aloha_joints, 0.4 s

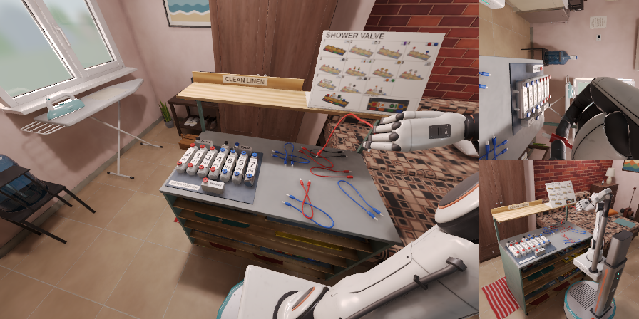R joints 43 16 81 4 140 137, 560 -160 1198, 66 39 -64, -45 89 8, 0, tips 25 52 154, 26 79 156, 9 64 89, -14 61 80, -31 59 73. Torso joints 470. Base. Head 14 43. Camera 22 174 1541, 71 17 -69, 23 -97 0
[0.749, 0.282, 1.421, 0.063, 2.439, 2.396, 0.00, 0.025, 0.052, 0.154, 0.026, 0.079, 0.156, 0.009, 0.064, 0.089, -0.014, 0.061, 0.080, -0.031, 0.059, 0.073, 0.470, 0.000, 0.000, 0.000, 0.236, 0.757]

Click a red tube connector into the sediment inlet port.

[0.751, 0.275, 1.432, 0.082, 2.421, 2.401, 0.00, 0.028, 0.076, 0.141, 0.031, 0.056, 0.142, 0.009, 0.064, 0.089, -0.014, 0.061, 0.079, -0.030, 0.059, 0.073, 0.470, 0.000, 0.000, 0.000, 0.236, 0.757]
